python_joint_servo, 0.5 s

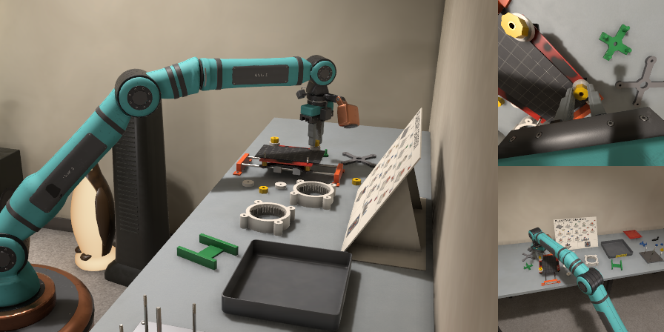R joints -2 38 52 0 89 60, 1016 32 92, 0 0 -100, 85 53 0, 24. Base. Camera 358 -1676 687, 23 91 -35, 97 -24 2
arm.servo_j([-0.034, 0.665, 0.910, -0.001, 1.560, 1.046])
arm.gripper.move(0.024)
base.move(0.000, 0.000, 0.000)

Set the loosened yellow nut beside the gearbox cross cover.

arm.servo_j([-0.034, 0.669, 0.902, -0.002, 1.566, 0.015])
arm.gripper.move(0.018)
base.move(0.000, 0.000, 0.001)
